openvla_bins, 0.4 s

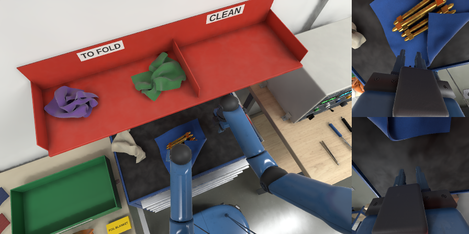R 211 48 1024, 2 44 90, -36 -83 42, 30. L 5 188 946, -5 26 96, 99 15 1, 28. Base. Camera 991, -2 -44 -90

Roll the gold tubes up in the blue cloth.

128 128 128 128 128 128 81 127 119 131 118 131 127 75 128 128 128
